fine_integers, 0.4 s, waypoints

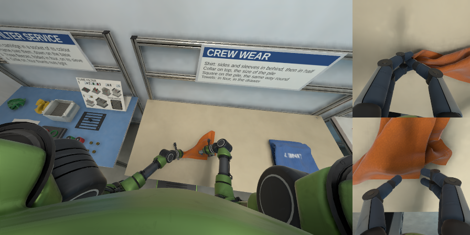R 334 -206 865, 0 0 -100, 6 -100 0, 39, tips 0 -29 145, 12 27 147, -12 27 146. L 317 16 831, 21 0 -98, 25 -97 6, 0, tips 0 -4 142, 12 -4 147, -12 4 142. Base. Head 6 60. Camera 98 6 1828, 49 5 -87, 10 -100 0
33397,-20618,86542,31372,986,-9,3877,0,-2873,14547,1152,2745,14654,-1151,2683,14647,31691,1600,83124,30689,3998,3198,0,0,-387,14209,1151,-380,14670,-1151,401,14230,0,0,0,985,10506

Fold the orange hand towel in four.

31765,-19638,84157,31387,433,-32,3909,0,-2857,14547,1152,2733,14656,-1151,2706,14628,31696,1588,83125,30677,4062,3302,0,0,-2953,12222,1151,2438,12950,-1151,2011,13222,-9,4,2,959,10506
